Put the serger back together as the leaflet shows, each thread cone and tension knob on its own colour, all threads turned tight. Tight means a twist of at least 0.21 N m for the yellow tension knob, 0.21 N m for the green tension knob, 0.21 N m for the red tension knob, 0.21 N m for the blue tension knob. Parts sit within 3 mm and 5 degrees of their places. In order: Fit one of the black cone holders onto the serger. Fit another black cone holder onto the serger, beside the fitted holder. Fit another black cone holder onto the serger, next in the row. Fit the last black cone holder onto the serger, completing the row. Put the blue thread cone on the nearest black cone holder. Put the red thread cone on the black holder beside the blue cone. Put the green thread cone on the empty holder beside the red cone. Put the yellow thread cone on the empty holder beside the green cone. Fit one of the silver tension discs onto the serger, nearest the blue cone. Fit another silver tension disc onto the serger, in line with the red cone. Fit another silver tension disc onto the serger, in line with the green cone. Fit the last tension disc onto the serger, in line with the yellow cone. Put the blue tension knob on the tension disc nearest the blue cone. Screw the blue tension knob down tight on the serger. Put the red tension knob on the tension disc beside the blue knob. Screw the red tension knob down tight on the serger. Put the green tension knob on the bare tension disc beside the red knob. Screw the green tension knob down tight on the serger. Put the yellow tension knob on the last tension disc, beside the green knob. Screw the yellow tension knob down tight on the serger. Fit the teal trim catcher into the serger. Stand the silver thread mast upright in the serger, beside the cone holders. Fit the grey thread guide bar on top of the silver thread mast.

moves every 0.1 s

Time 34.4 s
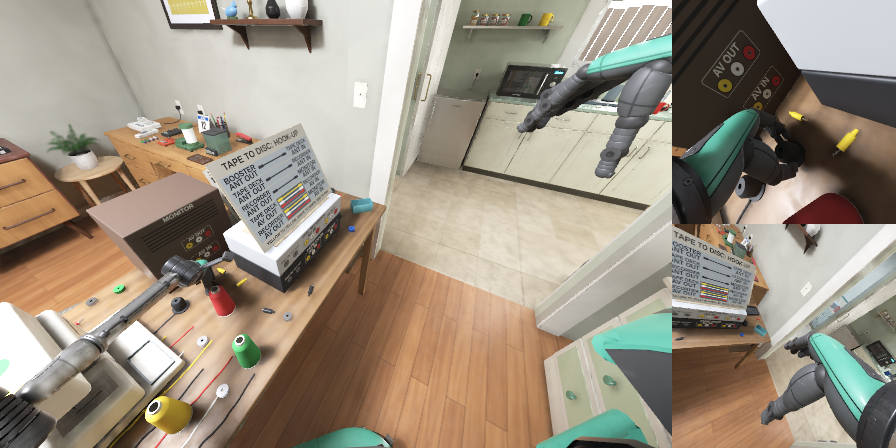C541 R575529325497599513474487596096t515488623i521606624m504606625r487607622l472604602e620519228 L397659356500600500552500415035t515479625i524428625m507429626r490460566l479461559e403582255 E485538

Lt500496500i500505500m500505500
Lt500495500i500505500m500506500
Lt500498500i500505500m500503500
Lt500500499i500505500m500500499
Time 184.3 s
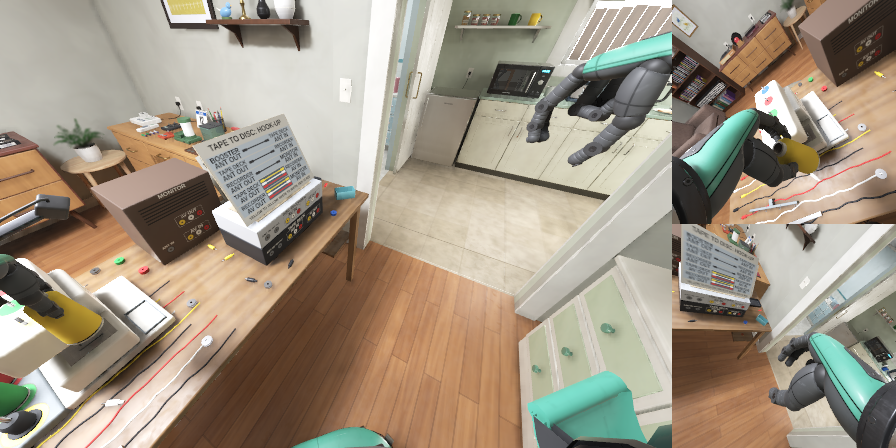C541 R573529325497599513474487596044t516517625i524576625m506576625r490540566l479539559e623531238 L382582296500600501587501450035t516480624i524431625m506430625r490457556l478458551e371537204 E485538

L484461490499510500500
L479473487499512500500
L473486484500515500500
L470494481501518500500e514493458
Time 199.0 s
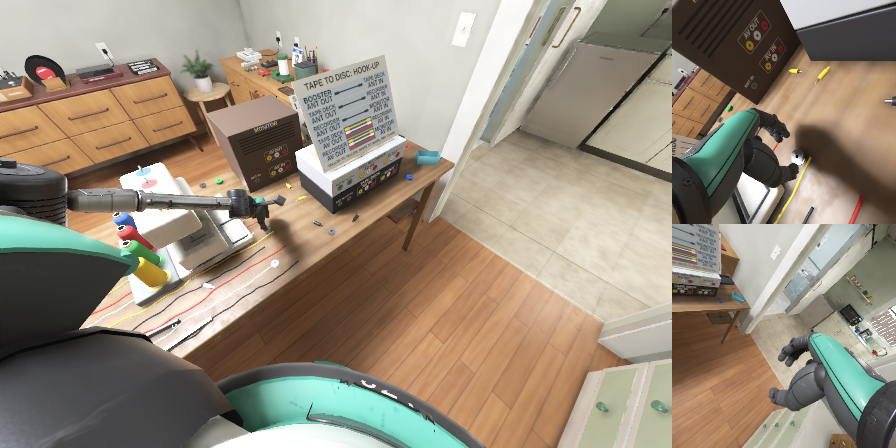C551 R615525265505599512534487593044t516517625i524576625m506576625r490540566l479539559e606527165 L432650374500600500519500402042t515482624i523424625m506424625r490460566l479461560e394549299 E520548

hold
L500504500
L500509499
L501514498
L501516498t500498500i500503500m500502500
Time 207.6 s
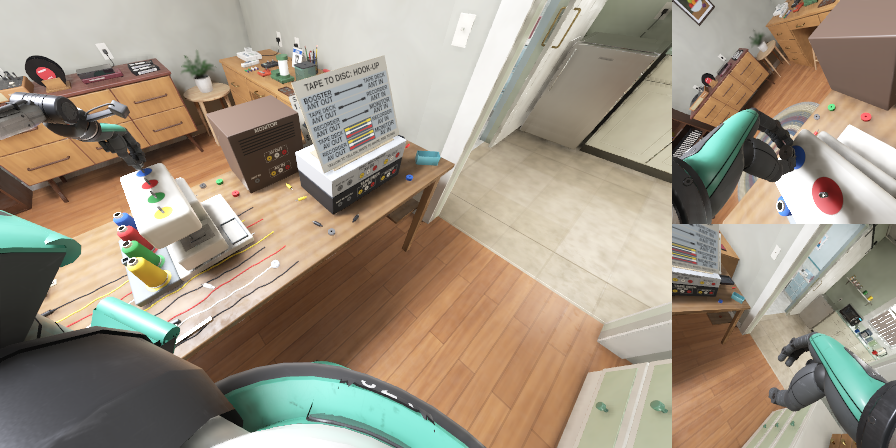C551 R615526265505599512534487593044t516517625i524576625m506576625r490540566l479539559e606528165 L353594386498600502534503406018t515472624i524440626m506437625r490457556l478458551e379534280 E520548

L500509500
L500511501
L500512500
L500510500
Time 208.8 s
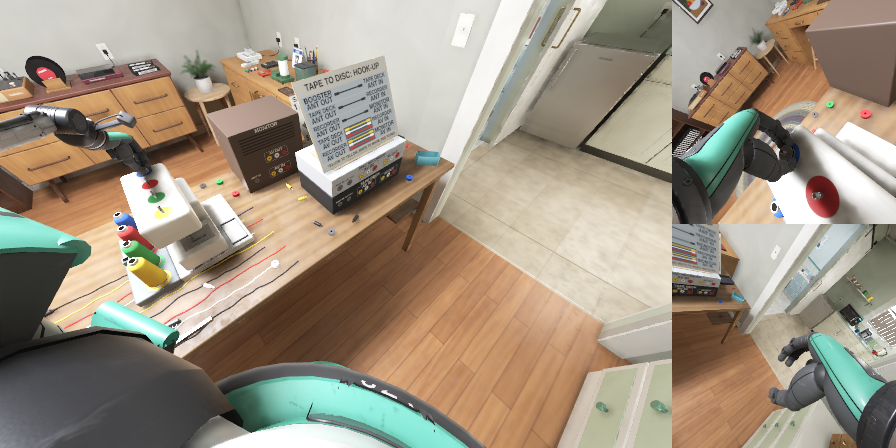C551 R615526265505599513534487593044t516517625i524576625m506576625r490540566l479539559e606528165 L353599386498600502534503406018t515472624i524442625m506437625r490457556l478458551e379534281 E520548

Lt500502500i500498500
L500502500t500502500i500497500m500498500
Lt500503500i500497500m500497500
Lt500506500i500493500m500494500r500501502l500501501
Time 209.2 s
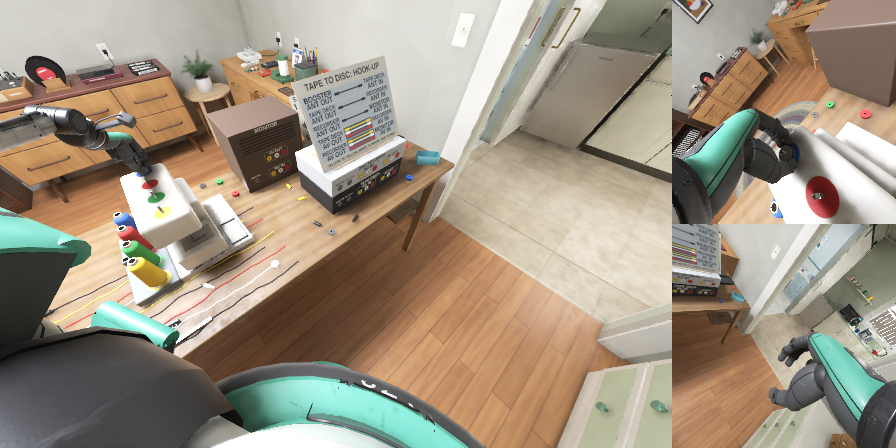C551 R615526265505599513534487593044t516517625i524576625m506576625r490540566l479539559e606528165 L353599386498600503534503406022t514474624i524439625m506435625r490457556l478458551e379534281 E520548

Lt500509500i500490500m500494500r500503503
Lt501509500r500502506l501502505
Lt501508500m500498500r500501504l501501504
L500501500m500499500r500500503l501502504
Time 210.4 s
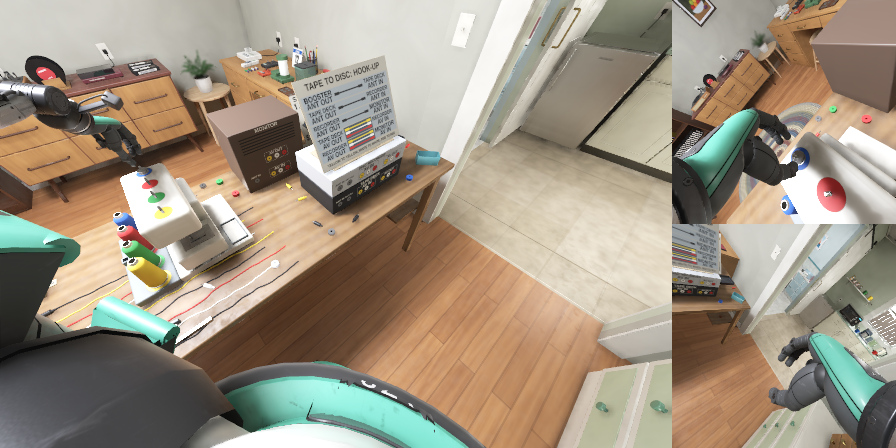C551 R615526265505599512534487593044t516517625i524576625m506576625r490540566l479539559e606528165 L353589386498600503534503406035t515479625i524429625m506428625r490460565l478461559e378533279 E520548

hold
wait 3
L501500500
hold
hold
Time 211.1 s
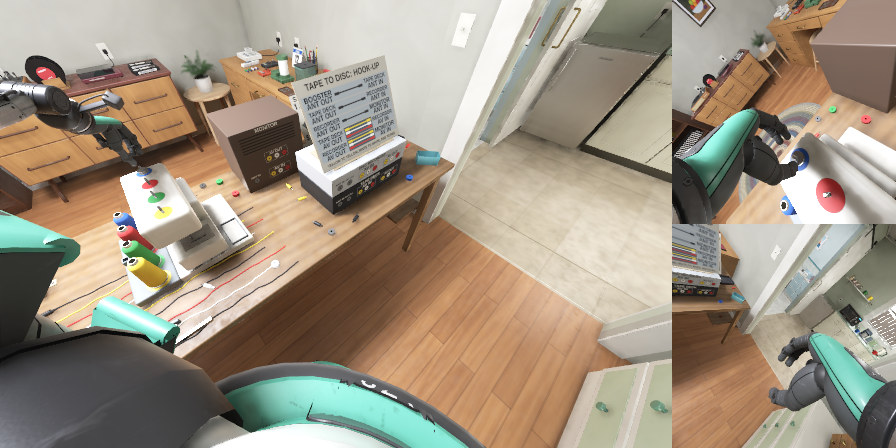C551 R615526265505599512534487593044t516517625i524576625m506576625r490540566l479539559e606528165 L353590386498600502534503406035t515478624i524429625m506428625r490460566l478461559e379533280 E520548

hold
L505497497500499500500t500504500i500495500m500496500
L512494493
L523493487500497500500
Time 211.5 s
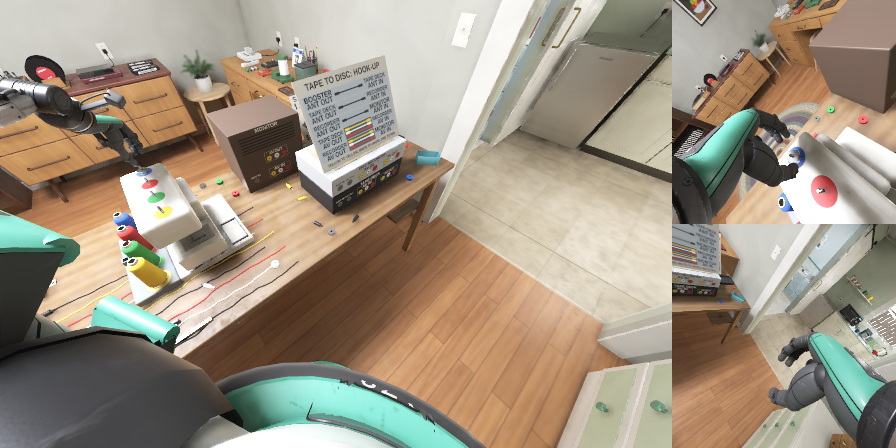C551 R615526265505599512534487593044t516517625i524576625m506576625r490540566l479539559e606528165 L357588384498600503535503407042t515481624i524424625m506425625r490460566l478461559e378533277 E520548

L533495482499496500500e491500478
L542497478499495500500e492500477
L548499475499495500500e493501477
L550499474499494500500
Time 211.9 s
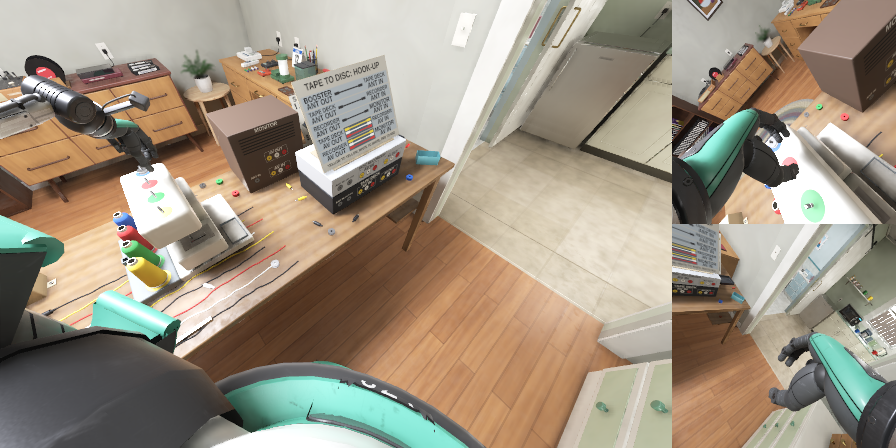C551 R615525265505599513534487593044t516517625i524576625m506576625r490540566l479539559e606528165 L372587376498600502541503409043t515482624i524424625m506424625r490460566l478461559e374532268 E520548

L550500474499494499500
L550501474499494499500
L550501474499495499500
L550500474498495499500
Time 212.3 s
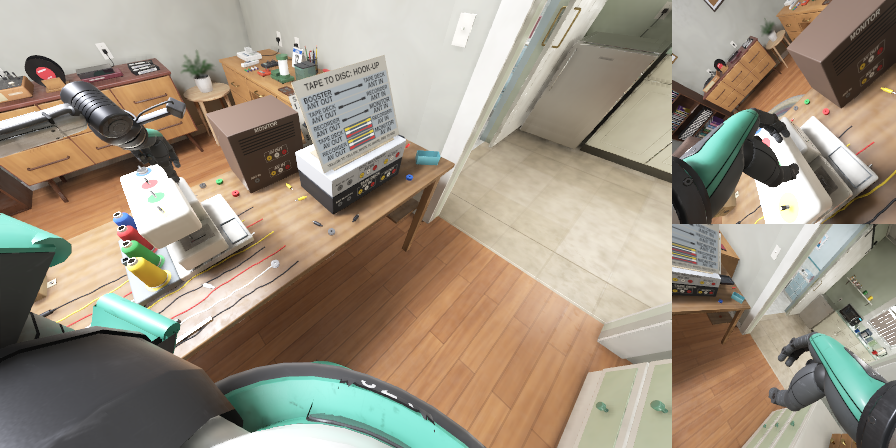C551 R615526265505599512534487593044t516517625i524576625m506576625r490540566l479539559e606528165 L396587363498600502549503413043t515482624i524424625m506424625r490460566l478461559e373532263 E520548

L550500474498494499500
L550500474499494500500
L550502474499495500500
L546508476499495499500
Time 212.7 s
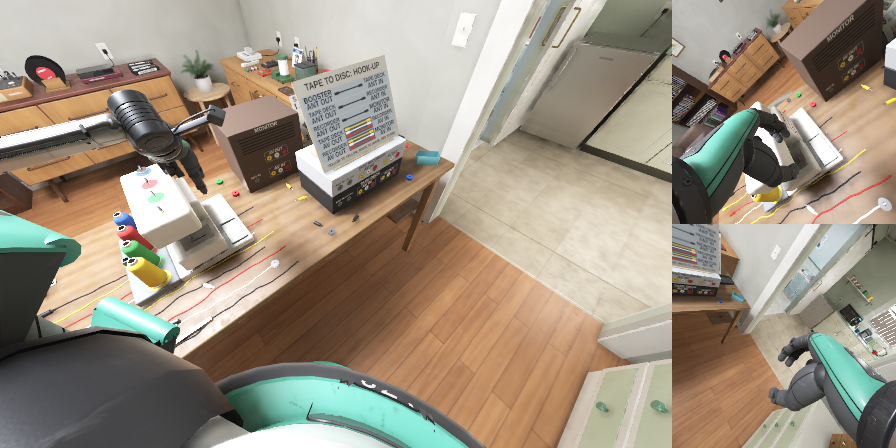C551 R615526265505599512534487593044t516517625i524576625m506576625r490540566l479539559e606528165 L417587352499600502556502417043t515482624i524424625m506424625r490460566l478461559e374531266 E520548

L541516479498495499500
L532529484
L525540488499498500500
L519548490500498500500
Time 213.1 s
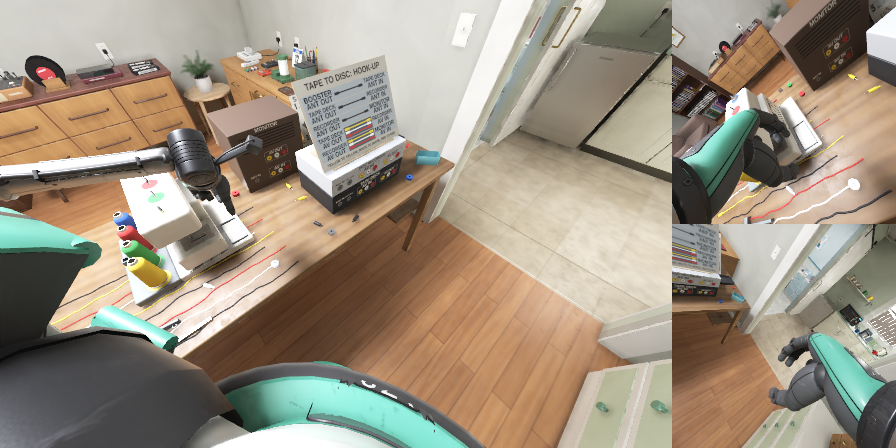C551 R615526265505599512534487593044t516517625i524576625m506576625r490540566l479539559e606528165 L430601346499600500560501420043t515482624i524424625m506424625r490460566l478461559e377533275 E520548

L517552492500498500500
L516553492500498500500
L516553492500498500500
L516553492500498499500e518515528
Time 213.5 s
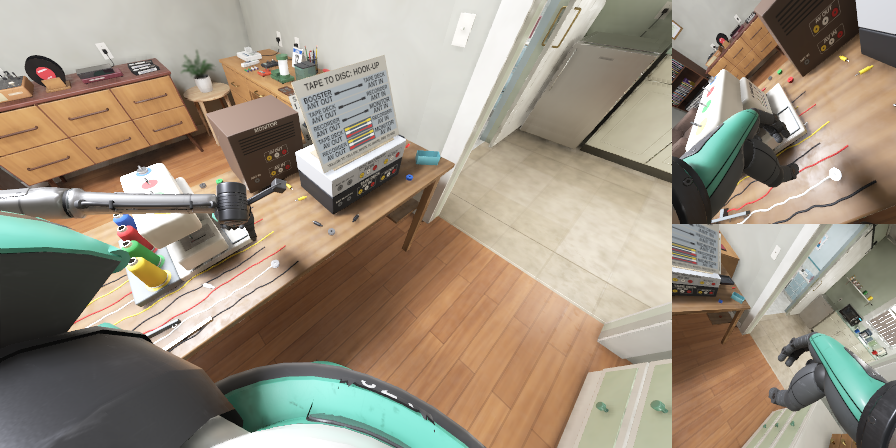C551 R615525265505599513534487593044t516517625i524576625m506576625r490540566l479539559e606528165 L436623342499600500563500422043t515482624i524424625m506424625r490460566l478461559e382539286 E520548

L516553492
L515549494500499500500
L514546492500498500500
L511535494
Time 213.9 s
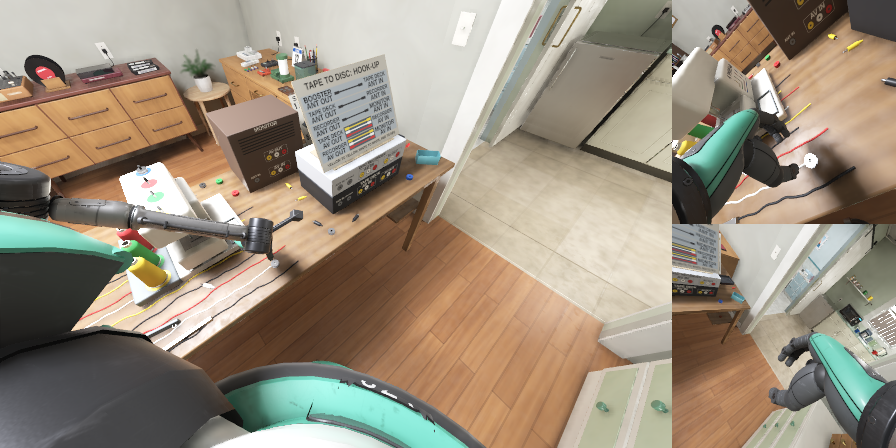C551 R615525265505599512534487593044t516517625i524576625m506576625r490540566l479539559e606528165 L442644338500600500565500424043t515482624i524424625m506424625r490460566l478461559e391546297 E520548

L507523496
L504511498
hold
hold
hold
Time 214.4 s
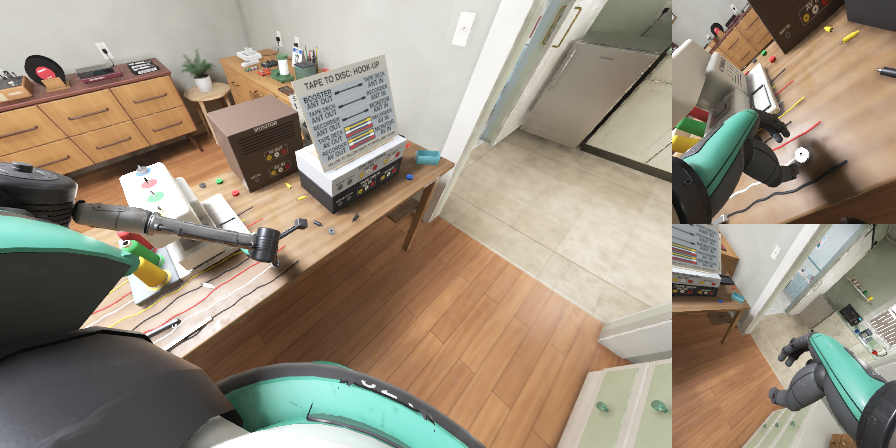C551 R615525265505599512534487593044t516517625i524576625m506576625r490540566l479539559e606528165 L444648338500600500565500424043t515482624i524424625m506424625r490460566l478461559e395550299 E520548

hold
hold
L499499500
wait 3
L502504501
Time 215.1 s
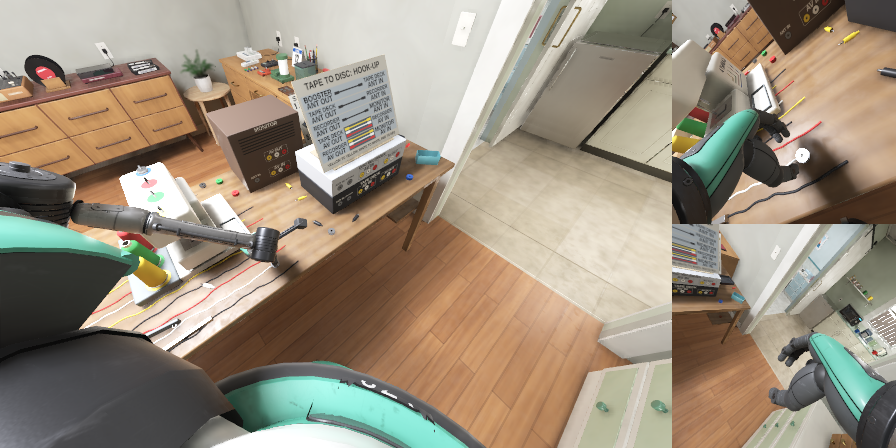C551 R615525265505599512534487593044t516517625i524576625m506576625r490540566l479539559e606528165 L443648338500600500565500424043t515482624i524424625m506424625r490460566l478461559e394550299 E520548

L504509502
L505514502
L505517502t500497500i500502500m500503500
L503517501t500496499i500501500m500502499
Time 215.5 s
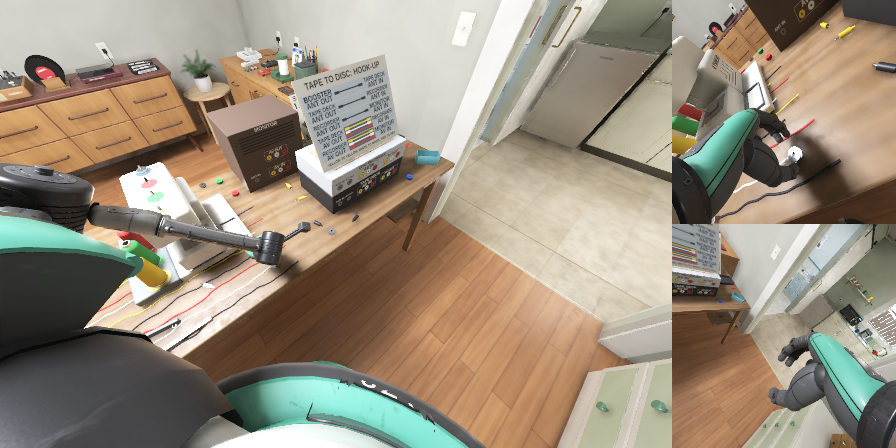C551 R615525265505599512534487593044t516517625i524576625m506576625r490540566l479539559e606528165 L445653339500600500565500424042t515482624i524424625m506425625r490460566l478461559e398553301 E520548

L501513501t500491499i499503500m500503499r500500498l501500498
L500509500t500499500i500499500m500501500r499500500l501500500
L500505500t500497500i500501500m500502500r500500499
Lt500503501i500501501m500500501r500500501l500500501
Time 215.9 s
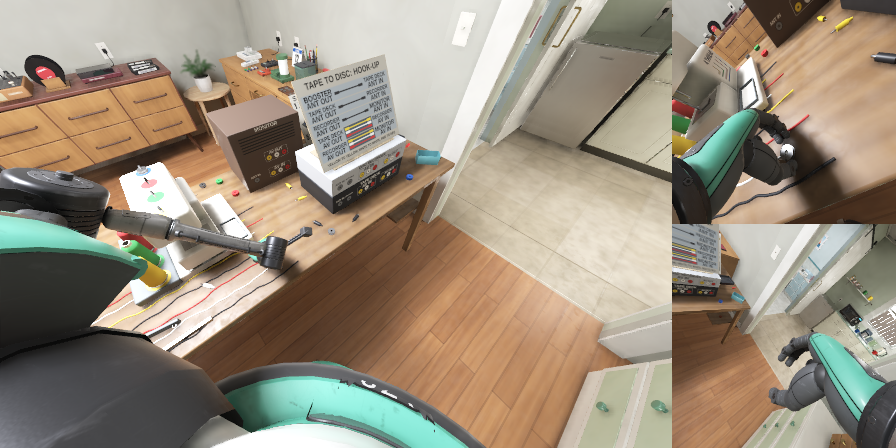C551 R615525265505599512534487593044t516517625i524576625m506576625r490540566l479539559e606528165 L446658339500600500564500424035t515477624i524425625m506427625r490460565l479461559e400555302 E520548

L500500500i500502500
Lt500503500i500501500
Lt500503500
Lt500498500i500502500m500503500
Lt500496500i500504500m500506500
Li500504500
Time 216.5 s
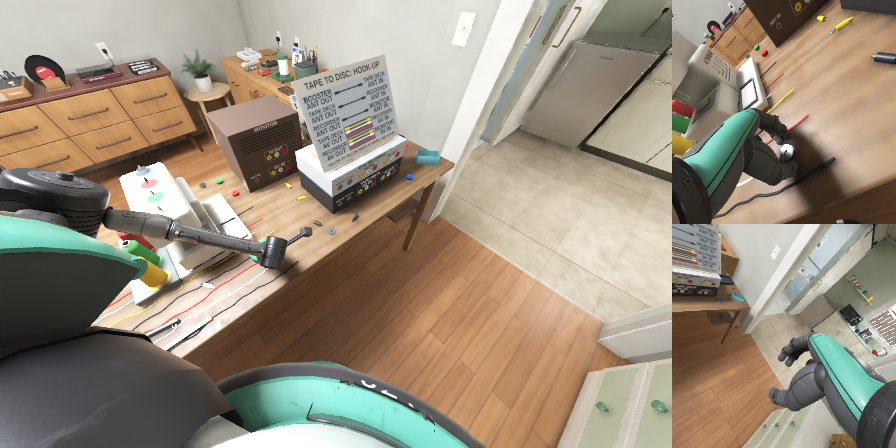C551 R615525265505599512534487593044t516517625i524576625m506576625r490540566l479539559e606528165 L446658339500600500564500424033t515477624i524429625m506430626r490460566l479461559e400555302 E520548

Lt500495500i500504500m500506500
Lt500496500i500504500m500506500
Lt500496500i500504500m500506500
Lt500495500i500504500m500506500
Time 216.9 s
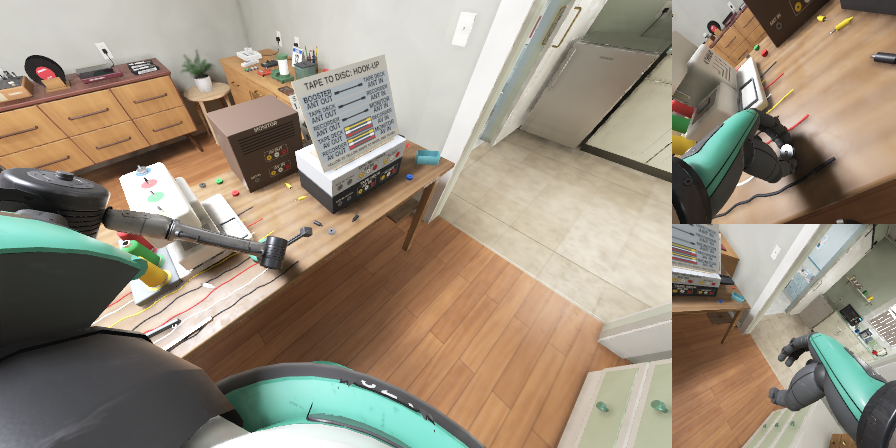C551 R615525265505599513534487593044t516517625i524576625m506576625r490540566l479539559e606528166 L446658339500600500565500424024t515474625i524434625m506437626r490460566l479461559e399555302 E520548

Lt499500500i500505500m500500499
Li500505500
Lt500500499i500505500
Li500505500
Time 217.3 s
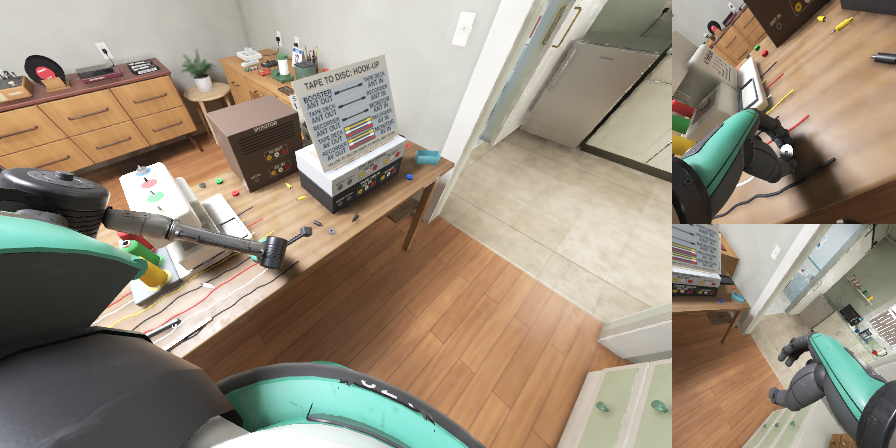C551 R615525265505599512534487593044t516517625i524576625m506576625r490540566l479539559e606528165 L446658339500600500565500424021t515474625i524439625m506436625r490460566l479461559e400555302 E520548

Lt500498500i500501500
Lt500493499i499501499m500502499r500500499
Lt501489498i499502499m500504499r500500497l500500498
Lt501487497i499505498m500505498
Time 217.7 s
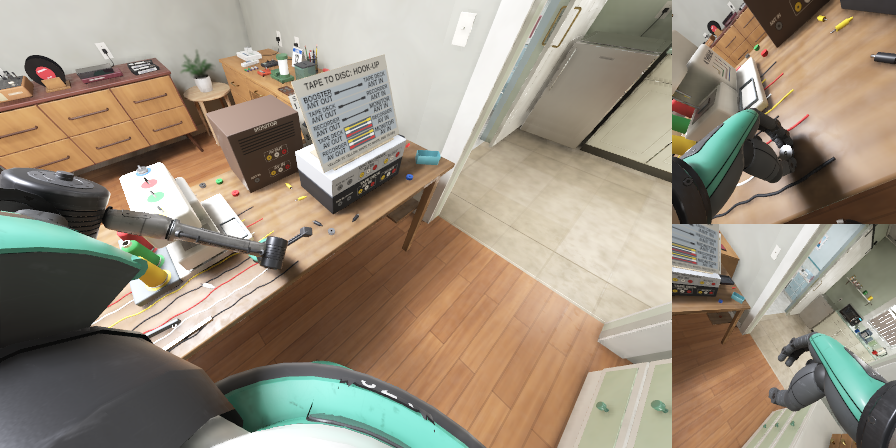C551 R615525265505599513534487593044t516517625i524576625m506576625r490540566l479539559e606528166 L446658339500600500565500424019t515473624i524441625m506436625r490460566l479461559e399555302 E520548

Lm500506498r500500497l501500497
Li499506498r500500497
Li499505499m499507498r500500497l501499498
Lr500500497l500500498
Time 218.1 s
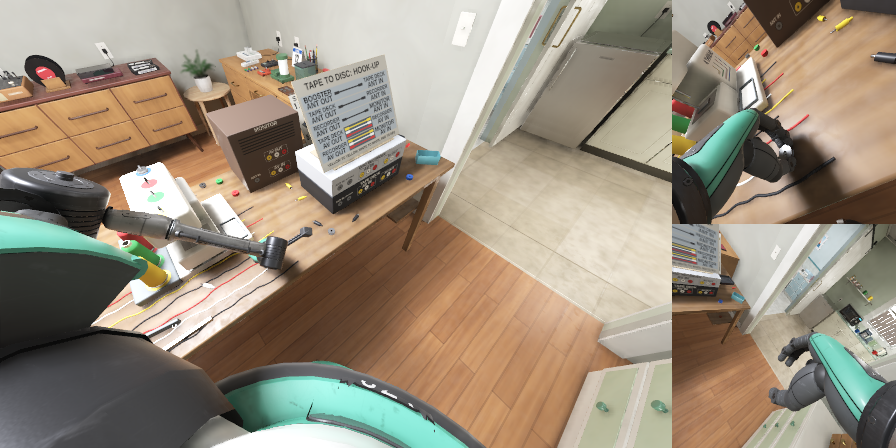C551 R615525265505599512534487593044t516517625i524576625m506576625r490540566l479539559e606528165 L446658339500600500565500424017t515471624i523442625m506437625r490460561l479460556e400555302 E520548

L500499500r500500497l500500498
L500495500
L499489500t500489497r500499498l500499498
L497478501e491486497
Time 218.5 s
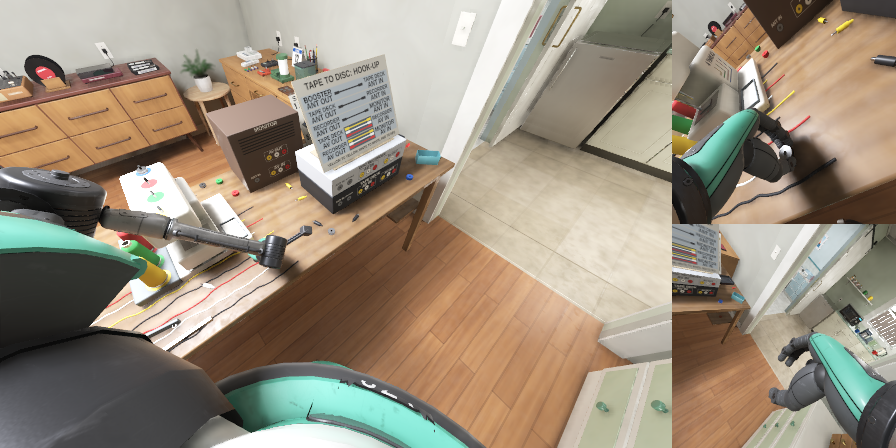C551 R615525265505599512534487593044t516517625i524576625m506576625r490540566l479539559e606528165 L446656339500600500565500424017t515471624i523442625m506437625r490460559l479460554e399554301 E520548

L495467502500501500500
L492456503500502500500r499499499l500499498
L489450503499503500500
L487446505499504500500
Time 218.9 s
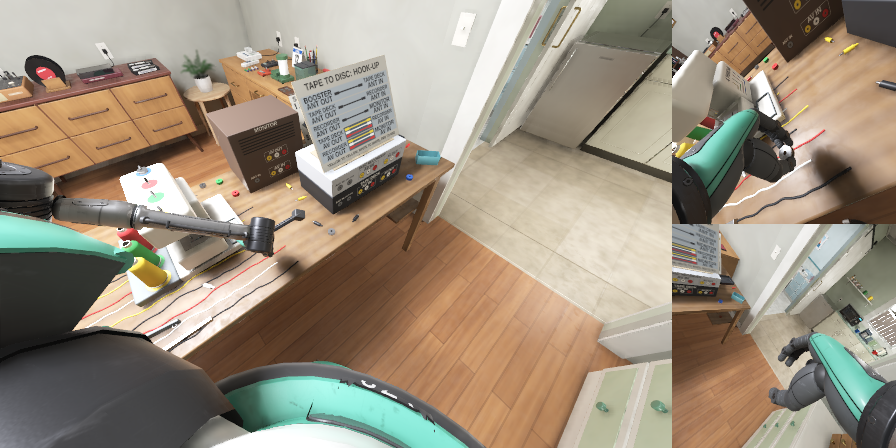C551 R615526265505599512534487593044t516517625i524576625m506576625r490540566l479539559e606528165 L442639340500600500563500422017t515471624i523442625m506437625r490459557l478459551e390545296 E520548

L486446505500505500500r500499499
L486446505500505500500
L487446505500504500500
L487446505500504500500
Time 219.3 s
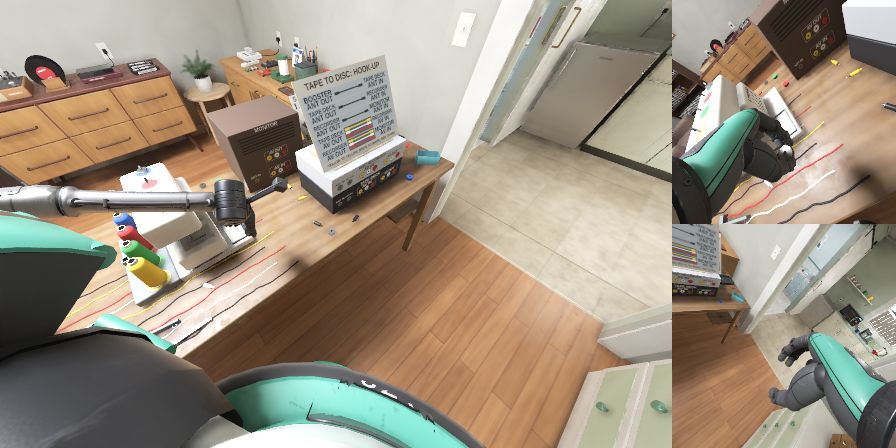C551 R615525265505599512534487593044t516517625i524576625m506576625r490540566l479539559e606528165 L438618342500600500558500418017t515471624i523442625m506437625r490458556l478459551e381537284 E520548

L486447505500504501500
L485448506499505501500
L483451507499506500500
L475461509500507500500e489497470
